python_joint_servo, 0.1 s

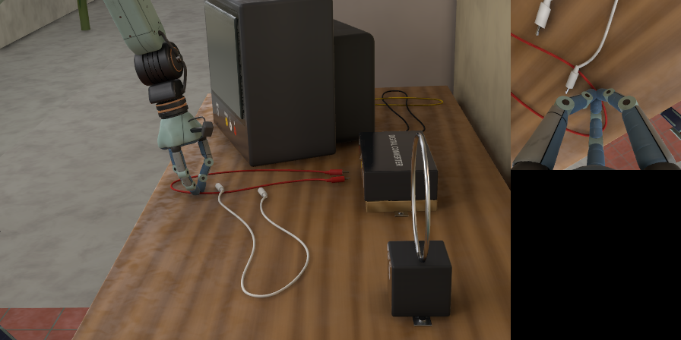R joints -36 35 115 -50 23 -118, 385 239 17, 22 -10 -97, -92 -34 -17, 0, tips 0 -6 148, 7 4 148, -8 5 147. Torso joints 252. Base. Camera 649 -1134 569, -10 93 -35, 99 8 -6
arm.servo_j([-0.626, 0.618, 2.005, -0.867, 0.400, -2.060])
arm.gripper.move(0.000)
arm.move_thumb(0.000, -0.006, 0.148)
arm.move_index(0.007, 0.004, 0.148)
arm.move_middle(-0.008, 0.005, 0.147)
torso.move(0.252)
base.move(0.000, 0.000, 0.000)

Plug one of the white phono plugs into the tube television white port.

arm.servo_j([-0.623, 0.628, 2.002, -0.879, 0.396, -2.050])
arm.move_thumb(0.000, 0.000, 0.147)
arm.move_index(0.000, 0.000, 0.147)
arm.move_middle(-0.003, 0.002, 0.146)
